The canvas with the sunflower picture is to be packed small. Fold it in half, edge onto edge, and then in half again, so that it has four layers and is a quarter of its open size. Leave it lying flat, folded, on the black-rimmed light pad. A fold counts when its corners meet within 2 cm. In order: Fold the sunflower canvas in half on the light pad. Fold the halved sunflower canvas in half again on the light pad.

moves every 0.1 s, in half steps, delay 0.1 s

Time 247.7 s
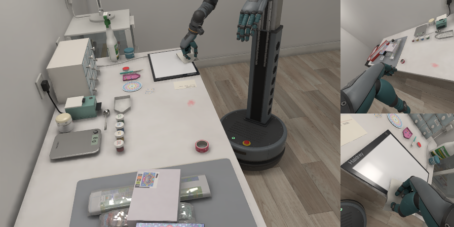C535 R517669628528595516405530493010t515529624i515565626m506544574r490540566l478539560e548618687 L565599519500600500562500579096t515512623i521394624m504394625r487393622l472396602e646563529

R496502501501498490500t500501500i500497500m500500499r500500501l501500500
R494500500501498490500t500508498i501491498m500500499r500500499l501500499
R496500501500500500500t501514495i502485495m500500497r500500497l500500497
R503502503500502516500t500499501i500502501m500500501r500501500l500500501
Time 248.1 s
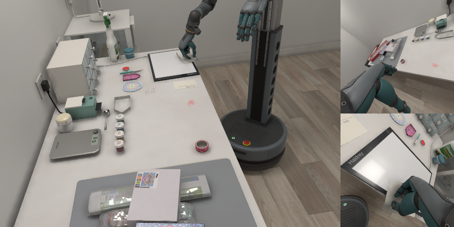C535 R516669628534592517407536493000t515535623i516557624m506544573r490540566l479539559e546618685 L565599519500600500562500579096t515512623i521394624m504394625r487393622l472396602e646563529

R512502503498500529500r500500501l500500501
R512502501497500532500
R510502501497500532500
R510504503498500531500i499503500
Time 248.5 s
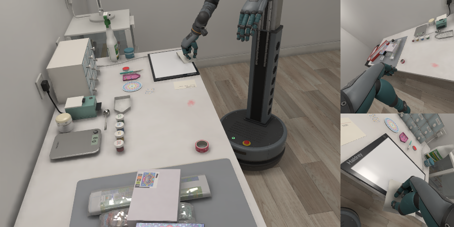C535 R517670628515598515401516493003t515533624i516559625m506544574r490540566l479539559e550618688 L565599519500600500562500579096t515512623i521394624m504394625r487393622l472396602e646563529

R510504503498500531500i499503500
R508504502497500532500
R506504502497500524500i499503501
R504502501499500510500
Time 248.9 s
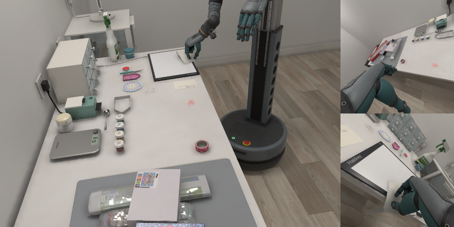C535 R518671628491599513401492493004t515533625i515561625m506544574r490540566l479539559e557617690 L565599519500600500562500579096t515512623i521394624m504394625r487393622l472396602e646563529

hold
hold
R499502502t500499500
R501502502499500502500t499497500i499503500
R503504503499500512500
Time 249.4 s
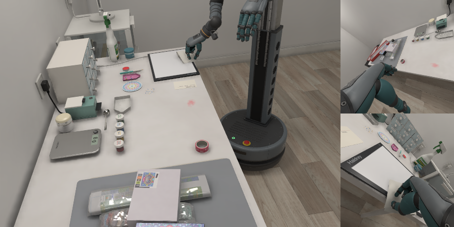C535 R518671628489599513401490493005t515533624i515562626m506544574r490540566l479539559e558617690 L565599519500600500562500579096t515512623i521394624m504394625r487393622l472396602e646563529

R508506502500500523500t500497500
R510506503499500527500t500497500
R508506502499500527500
R507506504499500527500
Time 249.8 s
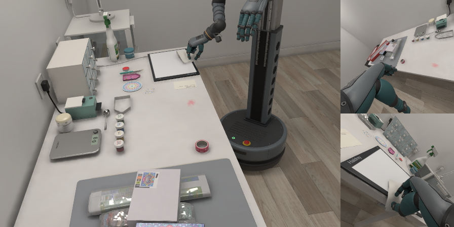C535 R518671628475596512403476493008t514530624i515563626m506544574r490540566l479539559e562617690 L565599519500600500562500579096t515512623i521394624m504394625r487393622l472396602e646563529

R505508504498500529500
R505508504498500529500i500501500
R505508504497500524500t501500501
R501506502498500514500
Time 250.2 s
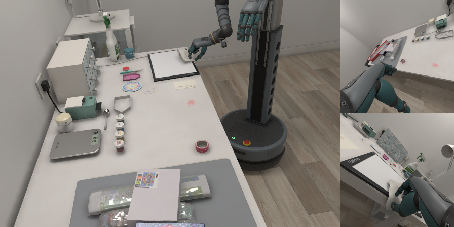C535 R519672628455589511411456493009t514530624i515564626m506544574r490540566l479539559e565618689 L565599519500600500562500579096t515512623i521394624m504394625r487393622l472396602e646563529

R499504502t501502500i500496499
Rt501507498i501491498m500500498r500500498l500500498
R498504501500500500500t501508498i501490498m500500497r500500497l501500497
Rt501506498i501492498m500500497
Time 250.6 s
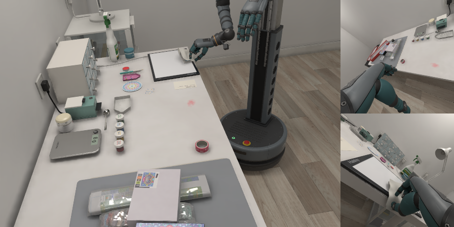C535 R519672628450586510414450494007t515531624i515563625m506544574r490540565l479539559e566619688 L565599519500600500562500579096t515512623i521394624m504394625r487393622l472396602e646563529

Rt501505499i501494499m500500497r500500497l501501497
Rt501504499i501496499m500500497r500500497
Rt501502500i501497500m500500497r500501498l500501498
R499504502501500498500i500498500
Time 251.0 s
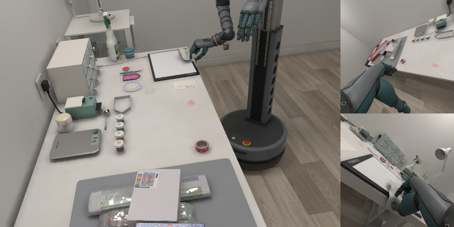C535 R519672628449586510414450494005t514532624i516561625m506544570r490540561l479540555e566619688 L565599519500600500562500579096t515512623i521394624m504394625r487393622l472396602e646563529

R497502503501500488500t501501500m500500501r500501501l500500501e486498504
R493500502501500475500r500500502l500499502
R491498502502500469500m500500503
R493496502502500469500r500500502l500500502
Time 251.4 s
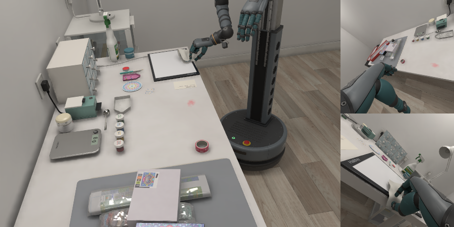C535 R519672628457590510410458493006t515531624i515561626m507544569r490541562l479540556e564618689 L565599519500600500562500579096t515512623i521394624m504394625r487393622l472396602e646563529

R493496502503500468500m500500502
R493496502501500467500r500500502
R493496502501500467500m500500501l500500501
R493496502503500468500t500501500i500499500
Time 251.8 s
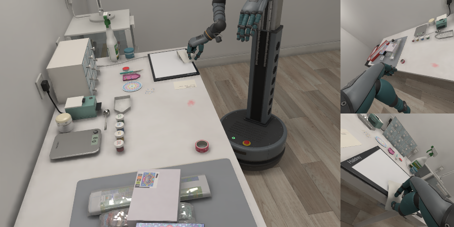C535 R518671628480597512402481493005t515532624i515560626m507544572r490541564l478540557e561617690 L565599519500600500562500579096t515512623i521394624m504394625r487393622l472396602e646563529

R493496502503500468500
R494496500501500467500t500498500i500504500m500500502r500500502l500500501
R496498499500500479500
R500500500500500494500i500504500
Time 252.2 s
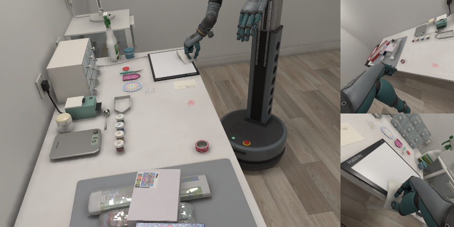C535 R517670628505599514400506493004t515532624i516560625m507544573r490541565l478540558e555618689 L565599519500600500562500579096t515512623i521394624m504394625r487393622l472396602e646563529

Ri499503500
Ri499503500l501499501
hold
R498500501
R494500500
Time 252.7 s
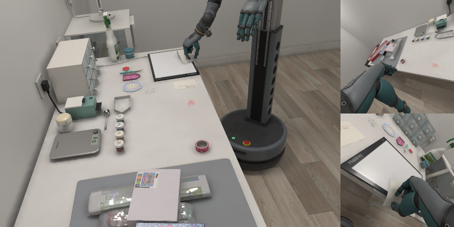C535 R517670628508599514401509493008t515531624i515564625m507544574r490541566l479539560e555618689 L565599519500600500562500579096t515512623i521394624m504394625r487393622l472396602e646563529

R492500500
R490500499i500501501
R488500497i500500501
R487500496
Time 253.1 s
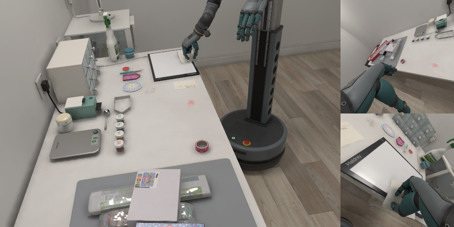C535 R515670627508599514401509493008t515531624i515564625m507544574r490541566l479539560e554618688 L565599519500600500562500579096t515512623i521394624m504394625r487393622l472396602e646563529

R484502498
R484502498
R484500498
R484500498
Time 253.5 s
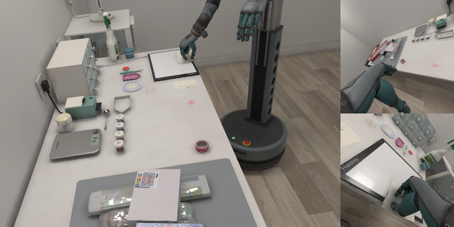C535 R512670626508599514401509493007t515531624i515562625m507544574r490541566l479539560e552619687 L565599519500600500562500579096t515512623i521394624m504394625r487393622l472396602e646563529

R482502497i499502500e481500493
R480500497
R476500495
R474500495
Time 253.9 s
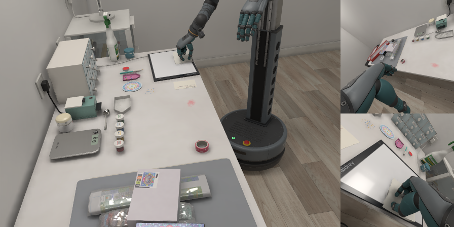C535 R508670625508599514401509493007t515531624i515562625m507544574r490541566l479539560e549619686 L565599519500600500562500579096t515512623i521394624m504394625r487393622l472396602e646563529

R474500495
R476500495
R476500495i499502501
R478502496
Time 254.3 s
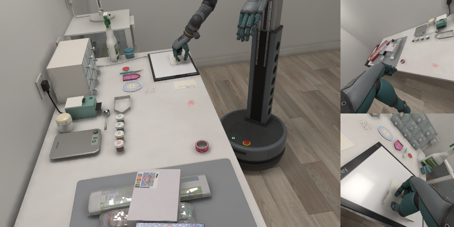C535 R502670624508599514401509493008t515530624i515563625m507544574r490541566l479539560e546619683 L565599519500600500562500579096t515512623i521394624m504394625r487393622l472396602e646563529

R482500497
R486500498i499503500
R490502499
R494502498
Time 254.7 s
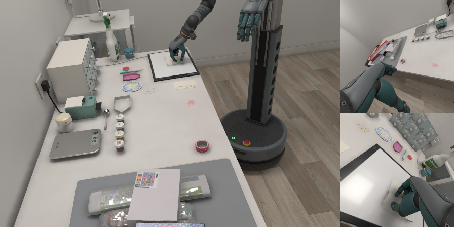C535 R498670623508599514401509493007t515530624i515563626m507544574r490541566l479539560e543619681 L565599519500600500562500579096t515512623i521394624m504394625r487393622l472396602e646563529

R498500499
hold
hold
R501498502
R501496502
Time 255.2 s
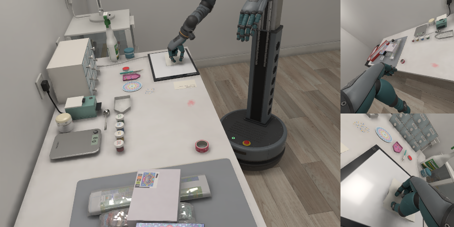C535 R497670622508599514401509493008t515530624i515563625m507544574r490541566l479539560e543619681 L565599519500600500562500579096t515512623i521394624m504394625r487393622l472396602e646563529

R501492502
R502490501t500499500
R502486501
R504478501t500497500i500502500
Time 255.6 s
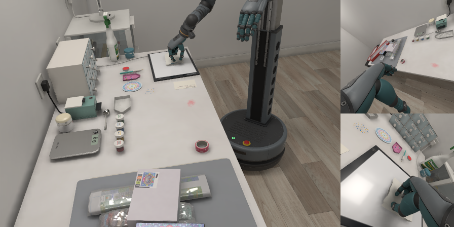C535 R497669622508599514401509493009t515530624i515565626m507544574r490541566l479539560e543619681 L565599519500600500562500579096t515512623i521394624m504394625r487393622l472396602e646563529

R510470503501500504500t500497500
R517464507500500508500i500502500
R532458511499500510500t500496500i500504500
R547454517499500512500t500498500i500502500
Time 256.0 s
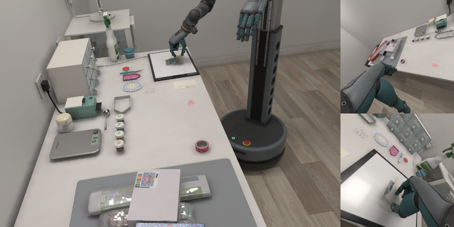C535 R499661623503599514400504493013t515527624i515566626m507544574r490541566l479539560e543619683 L565599519500600500562500579096t515512623i521394624m504394625r487393622l472396602e646563529

R566460525500500515500t500495500i500505500e530488533
R579468528500500516500t500498500i500502500e539484540
R585476532499500518500t500494500i500505500e547484540
R585486532500500516500t500498500i500502500e552484537
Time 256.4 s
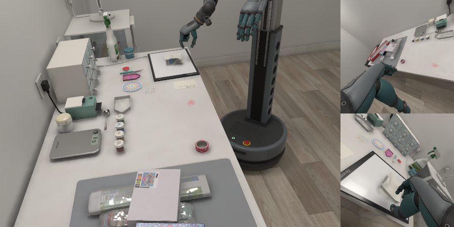C535 R514653629491599513401492492019t515523624i515571626m507544574r490541566l479539560e550616690 L565599519500600500562500579096t515512623i521394624m504394625r487393622l472396602e646563529

R574494525498500514500t500494500i500506500e546484527
R559498520499500510500
R532500511
hold
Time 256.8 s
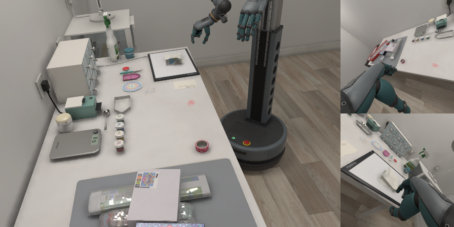C535 R528651634482598512402483493027t515518624i515576626m507544574r490541566l479539560e560612698 L565599519500600500562500579096t515512623i521394624m504394625r487393622l472396602e646563529

hold
R499500502
R497500503t500501500i500499500
R471506500501500496500t500506500i500494499m500500499r500500499l500500499
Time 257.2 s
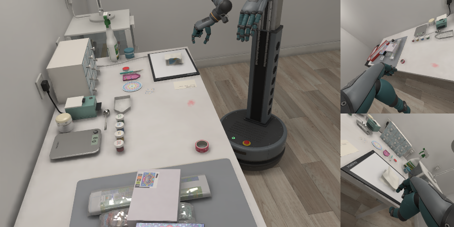C535 R528652634482598512402483493028t515517624i515577626m507544574r490541566l479539560e561612698 L565599519500600500562500579096t515512623i521394624m504394625r487393622l472396602e646563529

R443514497500498492500t500503500i500497500m499500500l500501500
R425516500501488488500t500505500i500496500
R423516510502478486500t501509499i501491499m500500497r500500497l500500498
R445510512501472488500t500501500i500498500m500500501r499500500l500499500
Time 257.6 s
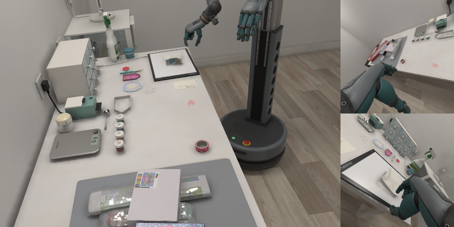C535 R515654633488599513401490486021t515522624i515573625m506544574r490541566l479540560e553611698 L565599519500600500562500579096t515512623i521394624m504394625r487393622l472396602e646563529

R470504510500468494500t500498500i500501500m500500501r500500501e451442534
R483502510501468498500r500500502l500500501e458440532
R485502510502468499500
R483504510503468497500
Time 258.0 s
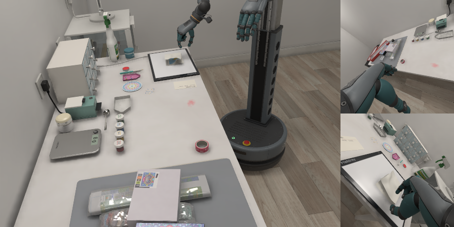C535 R508656636490599511407495463021t515522624i516572625m506544574r490540566l479539560e542598705 L565599519500600500562500579096t515512623i521394624m504394625r487393622l472396602e646563529

R481504509501468496500
R483502508501468496500
R483502508501468496500e479454509
R483504510501468498500e493464510
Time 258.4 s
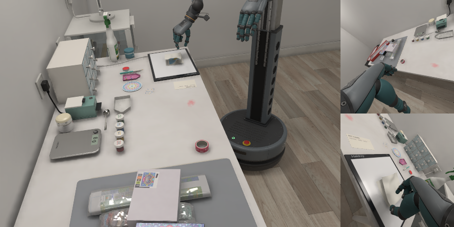C535 R503657637491599511419499441021t515522624i516572625m506544574r490540566l479539560e534585709 L565599519500600500562500579096t515512623i521394624m504394625r487393622l472396602e646563529

R483502510501466498500t500501500i499499500e496470507
R486502506501466498500t500500501i499500500e502482507
R488504505500466500500e511498505
R490506506500466500500e515504506
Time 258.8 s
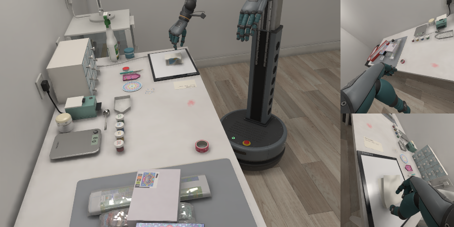C535 R499658639490599509437501422021t515522624i515572625m506544574r490540566l479539560e534578711 L564599519500600500562500579096t515512623i521394624m504394625r487393622l472396602e646563529

R490506507500466500500e510504503
R488506505499464502500e500500500
R490506506500464500500t500500499e492498498
R490506506500464500500e487496496
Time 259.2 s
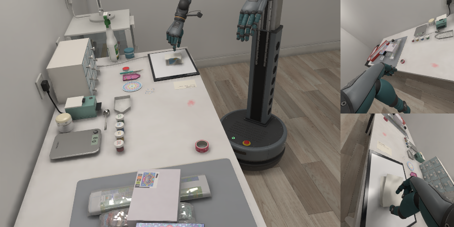C535 R496659640488599506460500408021t515522625i515572625m506544574r490540566l479539560e536579712 L565599519500600500562500579096t515512623i521394624m504394625r487393622l472396602e646563529

R490504506500464500500e481494493
R490504507500464500500e477490492
R488506505500464500500e473496486
R489516503500464500500e480514484
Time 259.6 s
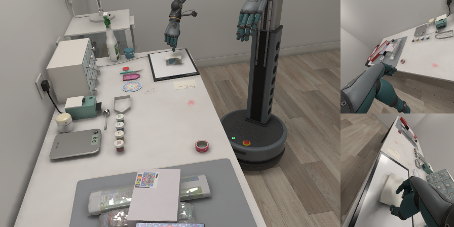C535 R493661641487599502486501401021t515522624i515572625m506544574r490540566l479539560e532577711 L564599519500600500562500579096t515512623i521394624m504394625r487393622l472396602e646563529

R491524502499466502500e490530485
R498526499499478502500e497534487
R502524499502492501500e499526489
R504520501
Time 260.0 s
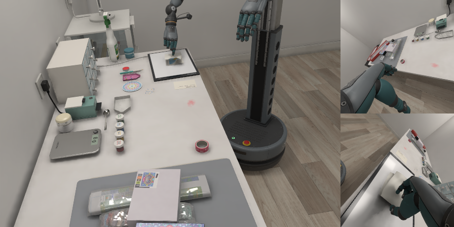C535 R491666641486599500505501400021t515522624i515572625m506544574r490540566l479539560e530582708 L564599519500600500562500579096t515512623i521394624m504394625r487393622l472396602e646563529

R504518501
R502514501
R502510501502500501500
R502506499
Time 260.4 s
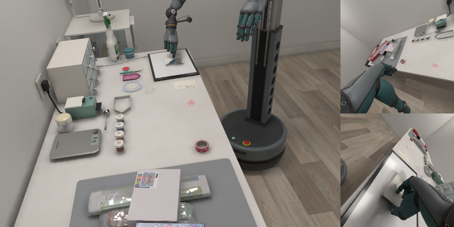C535 R491670641486599501505501400021t515522624i515572625m506544574r490540566l479539560e530586706 L564599519500600500562500579096t515512623i521394624m504394625r487393622l472396602e646563529

hold
hold
hold
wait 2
R502494507484500500500i500501500
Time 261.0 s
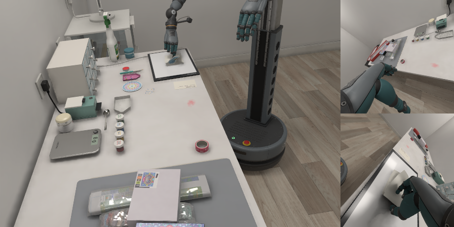C535 R491670640486599501506502400021t515522624i515571625m506544574r490540566l479539560e529586706 L564599519500600500562500579096t515512623i521394624m504394625r487393622l472396602e646563529

R503490513469500498500t500499500i500502500
R503488513465500499500
R502486507463500500500t500497500i500503500
R501486502463500500500t500497500
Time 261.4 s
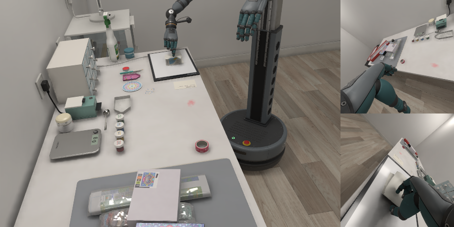C535 R491668642488597480505480402023t515521624i515573625m506544574r490540566l479539560e539594707 L565599519500600500562500579096t515512623i521394624m504394625r487393622l472396602e646563529

R501488502465500499500t500497500i500503500
R501490502473500499500t500496500i500504500
R500492500482500499500i500502500
R501496496t500495500i500505500
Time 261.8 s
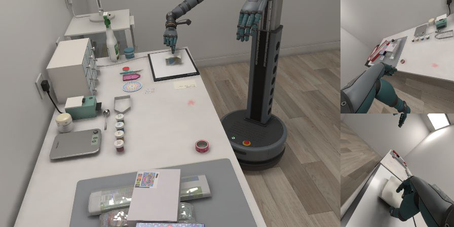C535 R491666641489590457505457410029t515517624i515577625m506544574r490540566l479539560e547603703 L564599519500600500562500579096t515512623i521394624m504394625r487393622l472396602e646563529

R504498495t500497500i500502500
R504498493506500502500t501494500i500506500
R502498492510500503500t501498500i500502500
R502498492510500501500t500494500i500506500
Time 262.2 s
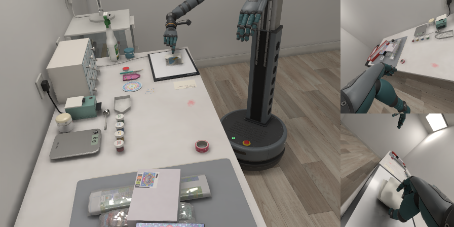C535 R491665640488590458505458409036t515512624i515582625m506544574r490540566l479539560e547604703 L564599519500600500562500579096t515512623i521394624m504394625r487393622l472396602e646563529

R502500492510500501500t500498500i500502500
R503502490510500501500t500493500i500506500
R503504490515500500500t500498500i500501500e481480509
R503506490521500500500t500495500i500505500e472472511
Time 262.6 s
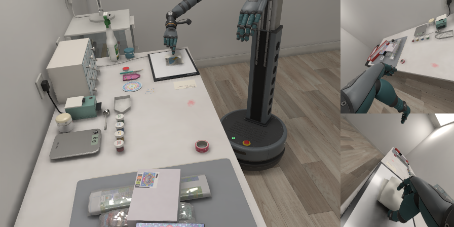C535 R491666638488593465505466406043t515507624i515587625m506544574r490540566l479539560e545601704 L564599519500600500562500579096t515512623i521394624m504394625r487393622l472396602e646563529

R503510490525500501500e466468509
R504510493527500501500e459464507
R504510495524500503500e454462502
R504508495522500502500e453462497
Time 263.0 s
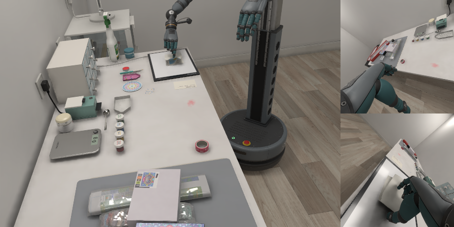C535 R492668637488598484505484401048t515503624i515590625m506544574r490540566l479539560e538594706 L564599519500600500562500579096t515512623i521394624m504394625r487393622l472396602e646563529

R501508496520500502500e454464493
R501506496516500500500
R502504499512500501500
R502502501508500502500
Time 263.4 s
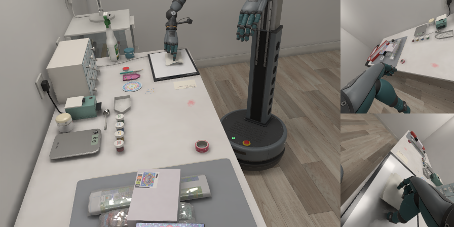C535 R492670636487599498505498400049t515503624i515591625m506544574r490540566l479539560e528587705 L564599519500600500562500579096t515512623i521394624m504394625r487393622l472396602e646563529

hold
hold
hold
hold
R502500499498500499500t500503500i500498500
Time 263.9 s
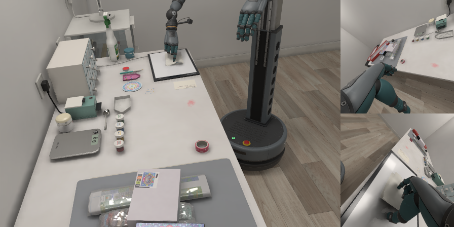C535 R492671637486599500505501400049t515503624i515591625m506544574r490540566l479539560e526585704 L565599519500600500562500579096t515512623i521394624m504394625r487393622l472396602e646563529

R503500497496500499500t500509501i500493501m500500499r500500499l500500499
R504500495t500504500i500495500m500500501r499500500l501500500
R502500494t500508500i500493500m500500499r500500499l500500499
R502500494t501516499i501486499m500500497r500500497l500501498
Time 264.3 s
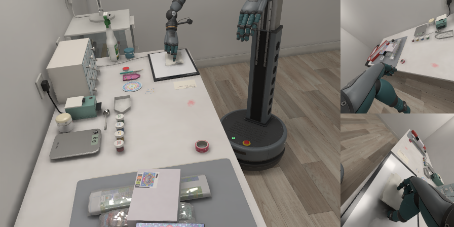C535 R492671636487599498505499400042t515508625i515586626m506544574r490540566l479539559e527586704 L565599519500600500562500579096t515512623i521394624m504394625r487393622l472396602e646563529

R501500496t501520498i501483498l501500497
R503500497t502524496i502478496m500500497r500500497l501501497
R503500497t501516497i501485497m500500498r500500498
R502498494t500504500i500495500m500500499r500500499l500501500
